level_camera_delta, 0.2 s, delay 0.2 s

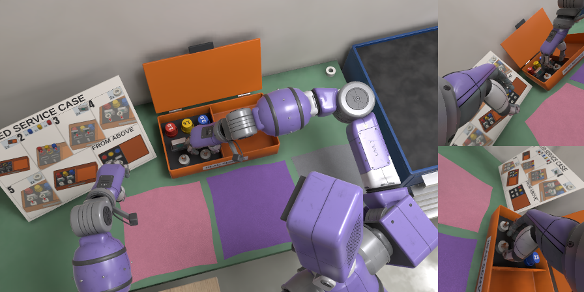R -73 1227 544, 1 99 10, -100 0 10, 35, tips 15 22 124, 24 72 125, 6 71 125, -10 41 66. L -273 1097 391, 0 98 17, -1 17 -98, 37, tips 15 -20 124, 21 -73 126, 4 -73 125, -12 -73 121. Base. Camera 1300, -2 91 41, 100 3 0

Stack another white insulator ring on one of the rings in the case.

R506483504500500500508t500494500i500506500m500507500r500500500 L500500500500500500499t500500500 B500500500
